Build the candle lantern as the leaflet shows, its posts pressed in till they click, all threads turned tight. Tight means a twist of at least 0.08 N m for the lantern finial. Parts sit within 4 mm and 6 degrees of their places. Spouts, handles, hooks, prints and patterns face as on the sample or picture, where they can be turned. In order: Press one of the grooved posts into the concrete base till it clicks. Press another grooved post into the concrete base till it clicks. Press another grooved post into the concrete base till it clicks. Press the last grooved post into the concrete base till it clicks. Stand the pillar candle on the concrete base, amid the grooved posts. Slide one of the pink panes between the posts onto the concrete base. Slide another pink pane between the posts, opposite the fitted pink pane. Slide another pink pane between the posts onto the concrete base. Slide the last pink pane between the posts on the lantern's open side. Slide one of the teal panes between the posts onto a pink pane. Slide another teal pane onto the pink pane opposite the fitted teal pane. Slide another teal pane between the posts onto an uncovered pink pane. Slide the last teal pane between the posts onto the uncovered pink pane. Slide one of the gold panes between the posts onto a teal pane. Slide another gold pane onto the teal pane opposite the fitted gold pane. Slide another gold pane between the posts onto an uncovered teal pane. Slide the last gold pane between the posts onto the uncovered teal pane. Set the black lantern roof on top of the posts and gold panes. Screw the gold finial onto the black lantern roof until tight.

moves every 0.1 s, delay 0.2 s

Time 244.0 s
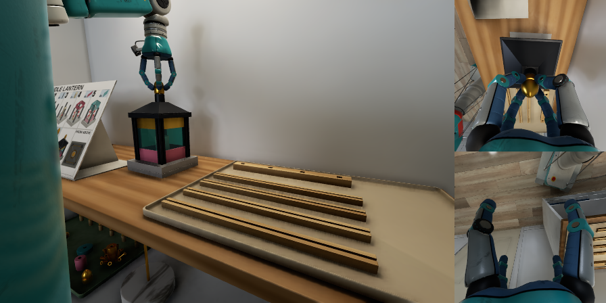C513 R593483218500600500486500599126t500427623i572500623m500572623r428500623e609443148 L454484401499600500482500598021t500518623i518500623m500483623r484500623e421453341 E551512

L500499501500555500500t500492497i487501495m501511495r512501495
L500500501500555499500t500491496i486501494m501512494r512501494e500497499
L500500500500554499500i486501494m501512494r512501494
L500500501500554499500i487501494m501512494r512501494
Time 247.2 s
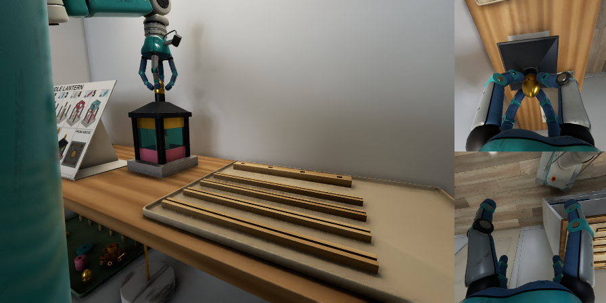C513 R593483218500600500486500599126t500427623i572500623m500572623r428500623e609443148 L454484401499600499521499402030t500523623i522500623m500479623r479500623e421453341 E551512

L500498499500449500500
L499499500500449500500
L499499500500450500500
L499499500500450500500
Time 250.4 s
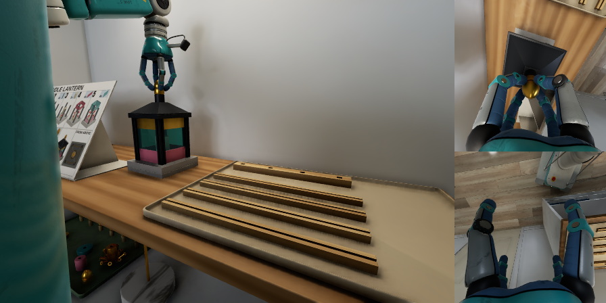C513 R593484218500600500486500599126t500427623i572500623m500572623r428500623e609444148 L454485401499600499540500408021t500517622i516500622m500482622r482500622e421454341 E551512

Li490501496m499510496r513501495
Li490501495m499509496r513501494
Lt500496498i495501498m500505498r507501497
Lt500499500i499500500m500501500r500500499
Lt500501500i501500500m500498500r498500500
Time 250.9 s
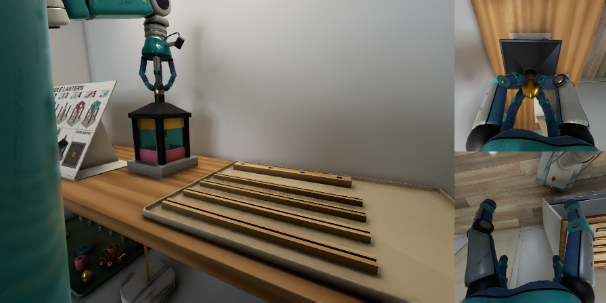C513 R593484218500600500486500599126t500427623i572500623m500572623r428500623e609444148 L454485401499600499523500403022t500518622i517500622m500482622r481500622e421454342 E551512

Lt500503500i503500500m500497500r497500500
L499495500t500504500i504500500m500496500r497500500
L499486499t500506500i508500500m500494500r494500500
L500480499t500506500m500494500
L499479498e506494500
L498479498i503500501m500497501r498500501e506491499
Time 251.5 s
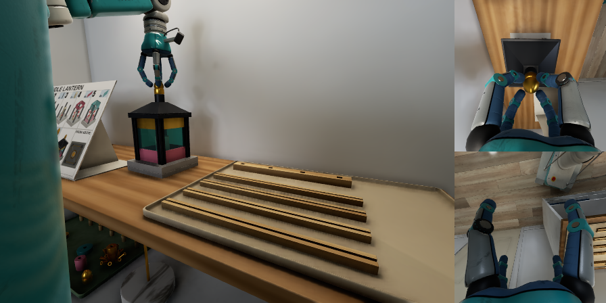C513 R593484218500600500486500599126t500427623i572500623m500572623r428500623e609444148 L454481401499600499523500403032t500524623i522500622m500478622r476500622e421454342 E551512

L498478498e507489499
L497481497e503488496
L493486494e496489494
L489489491e490491492
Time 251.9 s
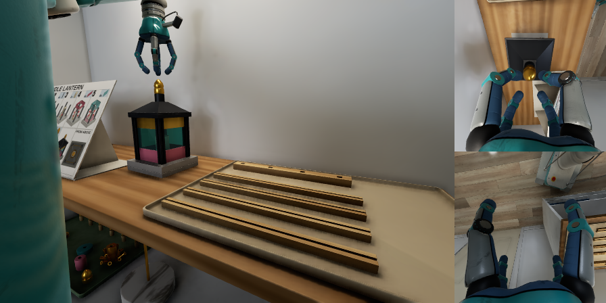C513 R593483218500600500486500599126t500427623i572500623m500572623r428500623e609443148 L454472400499600500523500403039t500527623i526500623m500474623r473500623e425450342 E551512

L488490491e489492490
L490489491e491492491
L490490491e491493491
L490493491e490495492
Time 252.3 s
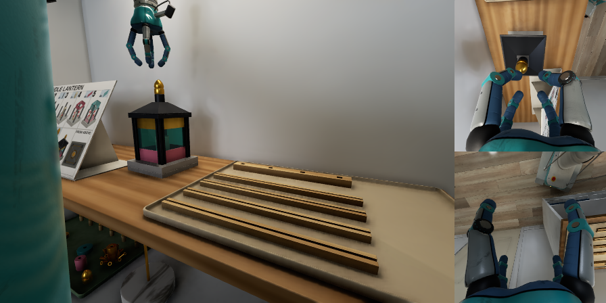C513 R593484218500600500486500599126t500427623i572500623m500572623r428500623e609443148 L450468397499600500523500403040t500527623i526500623m500474623r473500623e422445339 E551512

L490495491e489497492
L490496492e490497492
L492497493e492498493
L495498496e495499495
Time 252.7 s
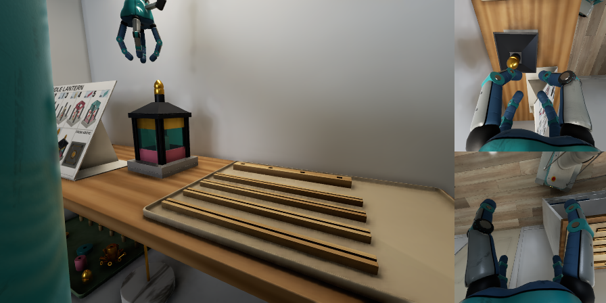C513 R593484218500600500486500599126t500427623i572500623m500572623r428500623e609443148 L445465393499600500523500403040t500527623i526500623m500474623r473500623e417443335 E551512

hold
hold
hold
hold
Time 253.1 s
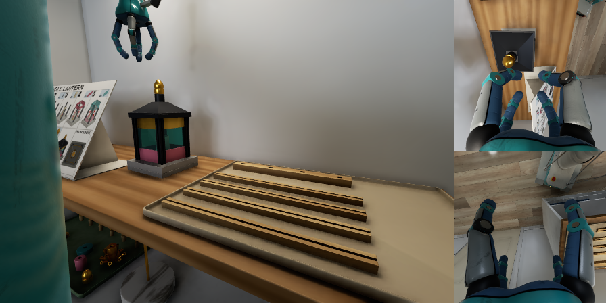C513 R593483218500600500486500599126t500427623i572500623m500572623r428500623e609443148 L444465392499600500523500403040t500527623i526500623m500474623r473500623e415442333 E551512

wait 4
L499498499500501499500
hold
L500499500500500500500
L500499500
hold
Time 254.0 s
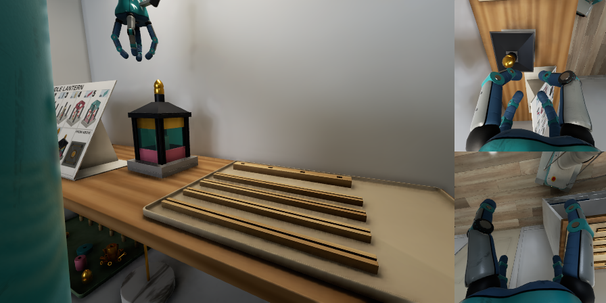C513 R593483218500600500486500599126t500427623i572500623m500572623r428500623e609443148 L444465392500600500522500403040t500527623i526500623m500474623r473500623e415442333 E551512

hold
hold
hold
hold
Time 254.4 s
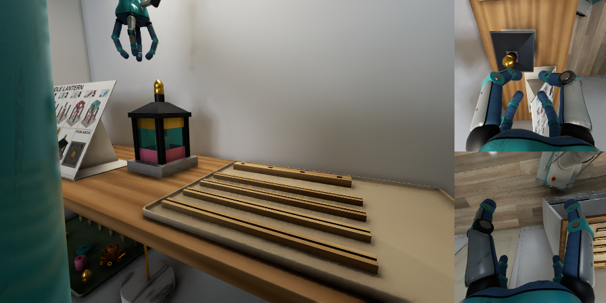C513 R593483218500600500486500599126t500427623i572500623m500572623r428500623e609443148 L444465392499600500523500403040t500527623i526500623m500474623r473500623e415442333 E551512

done
